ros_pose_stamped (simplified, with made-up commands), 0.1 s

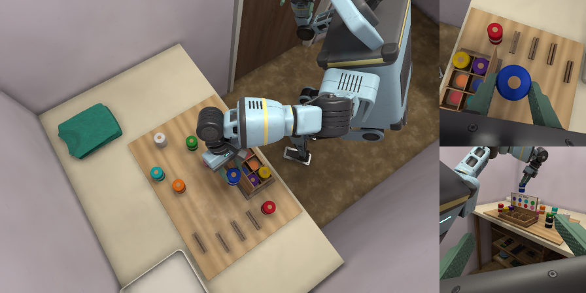R 371 -61 243, -12 99 2, 95 11 28, 110. L 363 667 250, -44 26 -86, 50 87 0, 44. Base. Camera 336 867 1051, 11 -31 -94, -93 -38 1
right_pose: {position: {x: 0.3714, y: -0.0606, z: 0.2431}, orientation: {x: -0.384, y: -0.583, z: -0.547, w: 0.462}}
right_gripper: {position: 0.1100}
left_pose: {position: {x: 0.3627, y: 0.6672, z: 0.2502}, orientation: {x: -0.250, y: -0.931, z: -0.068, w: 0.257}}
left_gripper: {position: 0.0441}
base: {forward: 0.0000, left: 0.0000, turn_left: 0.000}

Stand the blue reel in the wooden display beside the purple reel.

right_pose: {position: {x: 0.3714, y: -0.0610, z: 0.2429}, orientation: {x: -0.384, y: -0.583, z: -0.547, w: 0.462}}
left_pose: {position: {x: 0.3521, y: 0.6462, z: 0.2682}, orientation: {x: -0.318, y: -0.910, z: -0.087, w: 0.251}}
left_gripper: {position: 0.0343}
